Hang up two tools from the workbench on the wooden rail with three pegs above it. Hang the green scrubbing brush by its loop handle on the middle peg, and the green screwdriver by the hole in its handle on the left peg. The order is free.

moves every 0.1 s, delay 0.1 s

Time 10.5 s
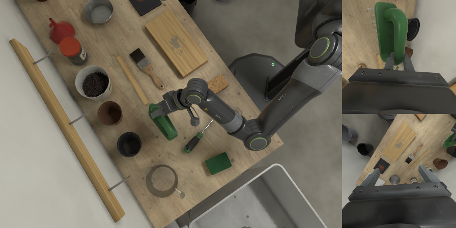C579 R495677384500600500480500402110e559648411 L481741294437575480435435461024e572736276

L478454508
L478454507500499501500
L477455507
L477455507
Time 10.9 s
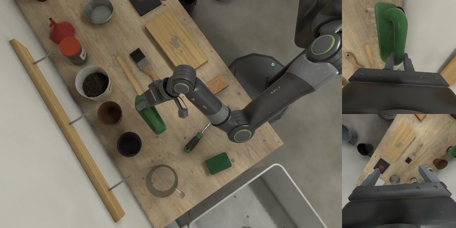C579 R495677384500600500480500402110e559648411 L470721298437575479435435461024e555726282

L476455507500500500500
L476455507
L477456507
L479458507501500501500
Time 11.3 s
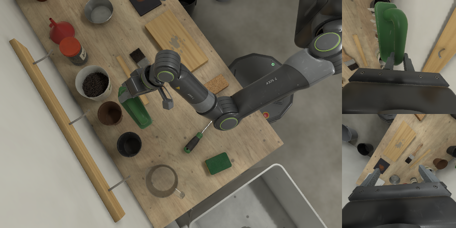C579 R494677384500600500480500402110e559648411 L459702300437575479435435460024e541712292

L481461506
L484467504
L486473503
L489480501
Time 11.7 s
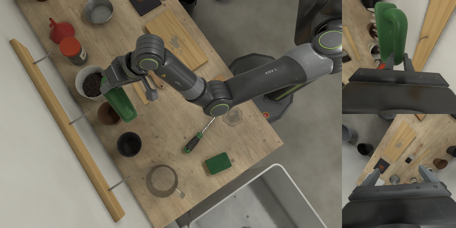C579 R494677384500600500480500402110e559648410 L450686303437575480435435459024e533698300

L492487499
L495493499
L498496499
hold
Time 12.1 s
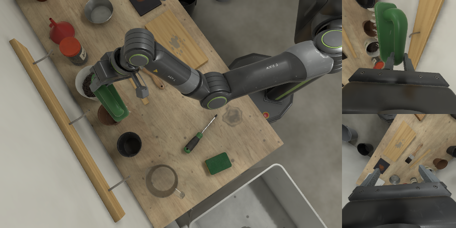C579 R494677384500600500480500402110e559648410 L445681302437575480436435459024e530691303

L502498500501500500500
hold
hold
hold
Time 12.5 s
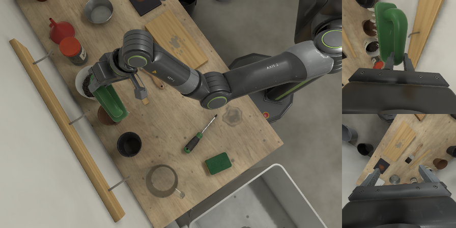C579 R494677384500600500480500402110e559648410 L444680302437575481435436459024e530691303

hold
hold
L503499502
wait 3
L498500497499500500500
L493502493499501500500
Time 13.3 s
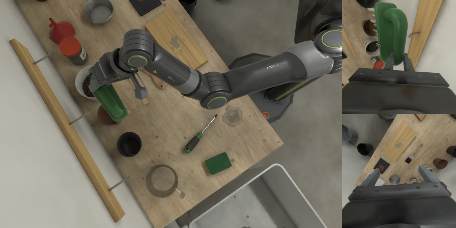C579 R494677384500600500480500402110e559648410 L444681302437575481436436459024e530691303

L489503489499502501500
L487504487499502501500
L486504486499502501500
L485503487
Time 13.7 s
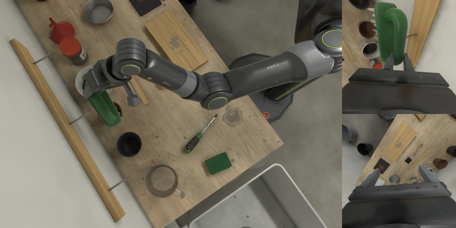C579 R494677384500600500480500402110e559648410 L439683297436575481435435461024e530689302

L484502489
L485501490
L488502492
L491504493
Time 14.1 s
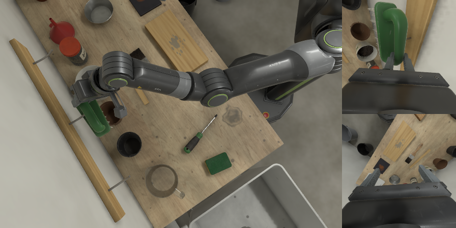C579 R494677384500600500480500402110e559648410 L431685291436575482435435462024e529682304

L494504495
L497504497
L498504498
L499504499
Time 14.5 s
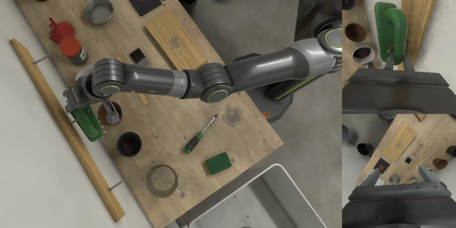C579 R494677384500600500480500402110e559648411 L426687289436575482435434462024e528678305

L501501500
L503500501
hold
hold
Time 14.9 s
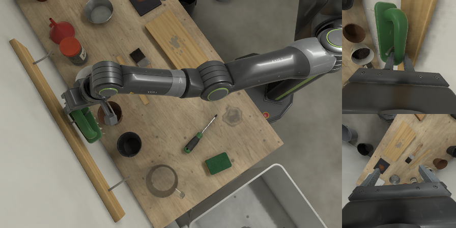C579 R494677384500600500480500402110e559648410 L425688288436574482435434462024e528676306

L504500501500500500520
hold
hold
hold
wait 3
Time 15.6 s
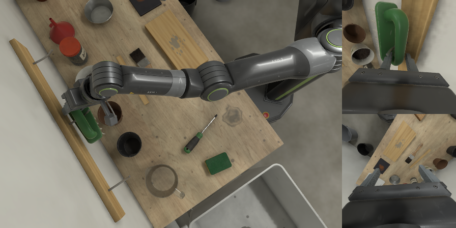C579 R494677384500600500480500402110e559648410 L425689288436575482435434462044e528677306

hold
hold
hold
hold
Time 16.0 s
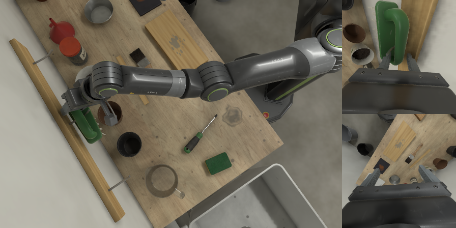C579 R494677384500600500480500402110e559648410 L425689288436574482435434462044e528677306

hold
L504499502
hold
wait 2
L515488506
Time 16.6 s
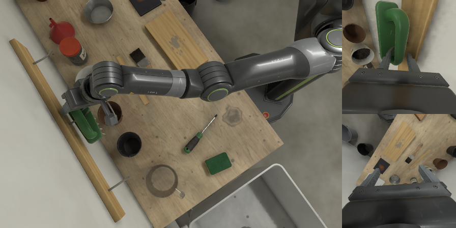C579 R494677384500600500480500402110e559648410 L425689288436574482435434462044e528677306

L528477511
L538478517
L544484523
L547502518496504498500
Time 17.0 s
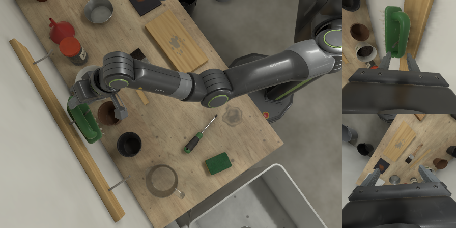C579 R494677384501600500480500402110e559648410 L435682292435574481435434462044e530685302

L547523507491510494500
L545540498488513491500
L543546491487515490510
L542548490487515490500
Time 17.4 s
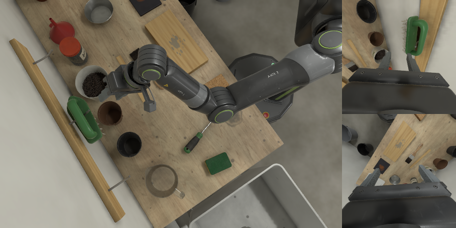C579 R495677384501600500480500402110e559648410 L454690296438576480427435478044e537701292

L543548490487515491500
L543547490488514491500
L543547490489512490500
L543547490489511490500
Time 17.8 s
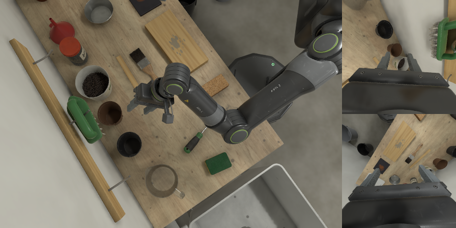C579 R495677384501600500480500402110e559648411 L472711291444580478417444507054e552715278

L544546489489511490500
L544545488489511490500
L543545488489511490500
L543545488489511490500
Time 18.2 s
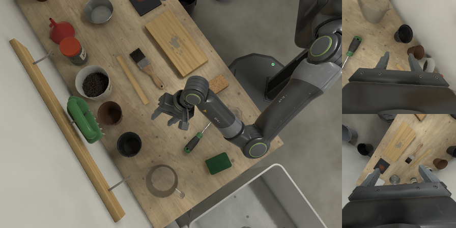C579 R495677384501600500480500402110e559648411 L490732285452583473414460530054e570724267

L543545488489511489500
L542543488489512488500
L539541489490512488500
L534536490492511490500
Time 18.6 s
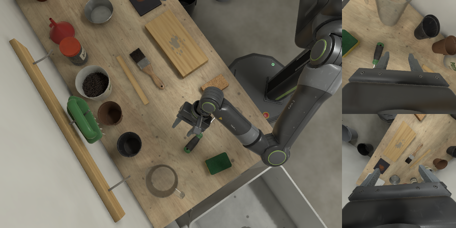C579 R495677384500600500480500402110e559648411 L509752280460585466416481551054e588731261

L528530492494509491500
L521524495495507493500
L513518497497504496500
L507511498499502498500
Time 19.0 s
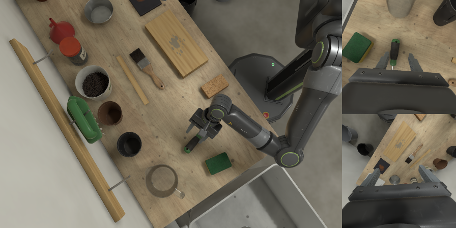C579 R495677384500600500480500402110e559648411 L521766276466586462423497564054e601736260

L503505499499501499500
hold
hold
hold
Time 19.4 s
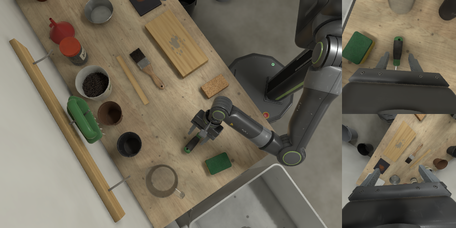C579 R495678384500600500480500402110e559648411 L522770275467586462424500565054e603737261

L501499501
hold
L500503498
L498509493
L497515491501500500500
L496518491
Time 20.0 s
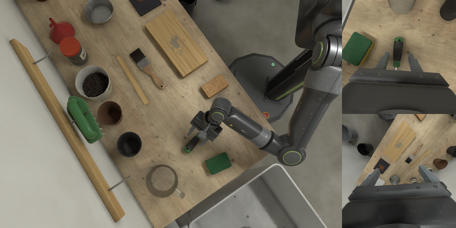C579 R495677384500600500480500402110e559648411 L521772273467586462424500565054e604738262

L497517493
L498514496
L499511498
L499508499
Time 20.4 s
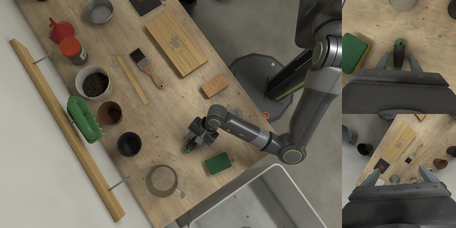C579 R495677384500600500480500402110e559648411 L519780270467587463424500565054e605740263

L500505499
hold
L501500500
hold
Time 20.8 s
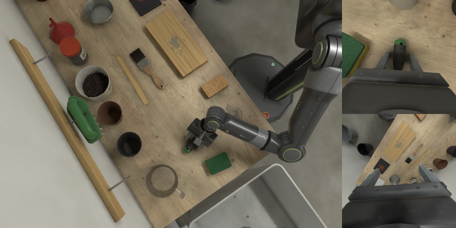C579 R495677384500600500480500402110e559648411 L519783269467587462424500565054e606741265

hold
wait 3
L500498501
L499498500
L500499500
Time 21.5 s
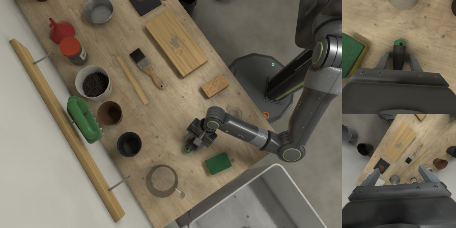C579 R495677384500600500480500402110e559648411 L518783269467587462424500565054e605741265

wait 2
L501499501500500500460
L501499501500500500460
L501499501500500500460
hold
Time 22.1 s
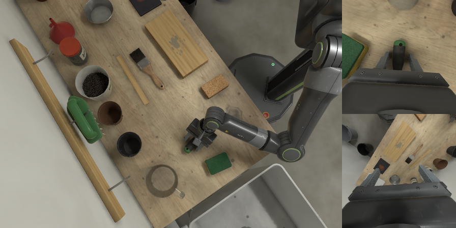C579 R495677384500600500480500402110e559648411 L518783269467587463424500565047e605741265

L501498501500500500460
hold
L500491501499501501500
L499478500498501503500
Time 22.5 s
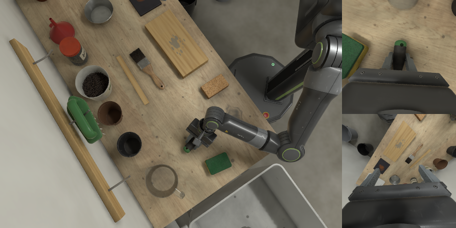C579 R495678384500600500480500402110e559648411 L518783269467587463424500565033e605742265

L494462497496503507500
L486450494493505513500
L480442492490507518500
L477438491489508519500
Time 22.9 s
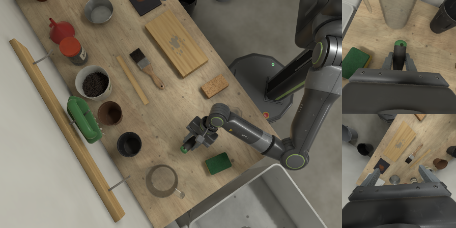C579 R495677384500600500480500402110e559648411 L513765267453578458429494570033e604734258

L475437490489508519500
L474438489489508519500
L473438489488508519500
L472438488487507520500
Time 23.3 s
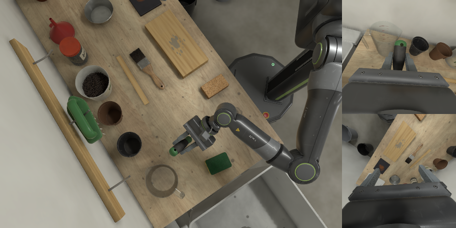C579 R495677384500600500480500402110e559648411 L501738262428553455441488579033e602716248

L474439489487507520500
L476442490488508518500
L480449492490507516500
L484457493492506513500
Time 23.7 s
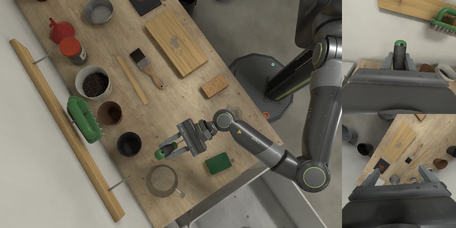C579 R495677384500600500480500402110e559648411 L489713258412522457454488588033e600700243

L489466495493504510500
L493476496495503507500
L496484498497502504500
L499490499498501502500
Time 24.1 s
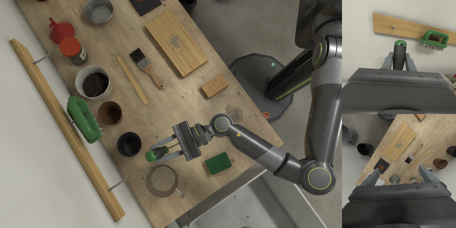C579 R495677384500600500480500402110e559648411 L484700255408507461461490591033e599692241

hold
L502498501500500501500
hold
hold
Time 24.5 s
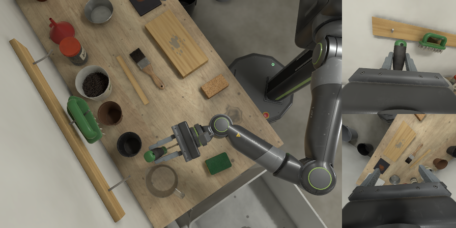C579 R495677384500600500480500402110e559648411 L483699255408505462461490592033e598691241

L503498500
hold
hold
L500495498
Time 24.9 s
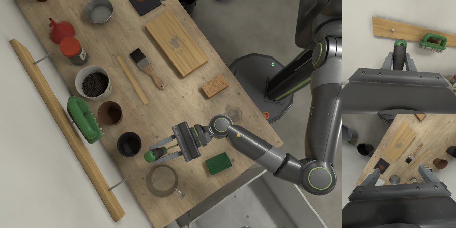C579 R495677384500600500480500402110e559648411 L483699255408505462461490592033e598691241

L498491494
L495487490501499499500
L493484488
L493482487501499500500
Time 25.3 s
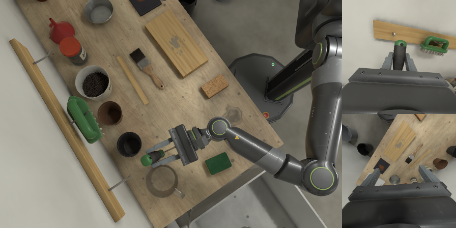C579 R495677384500600500480500402110e559648411 L480695252408506461461489591033e597687241

L493483487501498500500
L493486489
L494491490
L496496492500500500500
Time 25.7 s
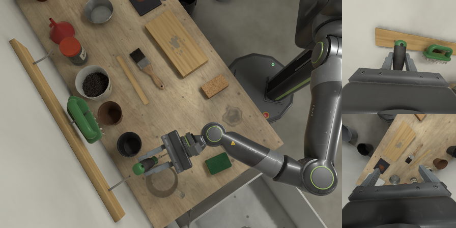C579 R495677384500600500480500402110e559648411 L476689246409507459459488590033e595684241

L496500495
L497502497
L498502498
L499502498
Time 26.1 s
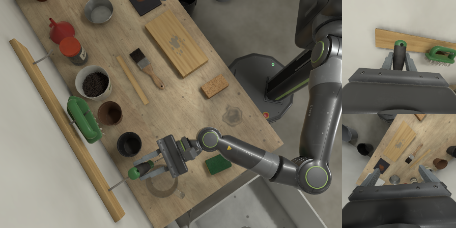C579 R495677384500600500480500402110e559648411 L473690244409507460459488590033e593688242

L499502498
L498501498
L498501498
L499501499
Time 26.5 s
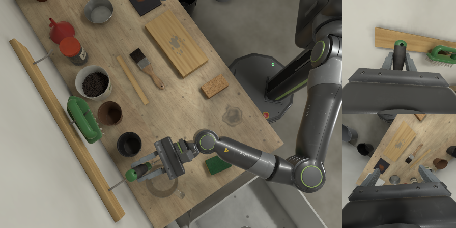C579 R495677384500600500480500402110e559648411 L471691242409507460459488590033e592692243

hold
hold
hold
hold
L503498501
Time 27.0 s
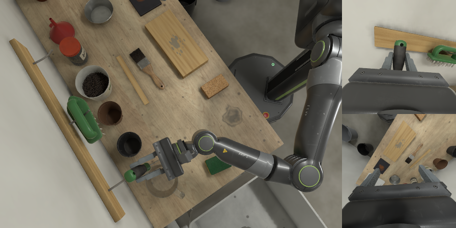C579 R495677384500600500480500402110e559648411 L471692242409507460459488590033e591694244

L504497500
hold
hold
hold
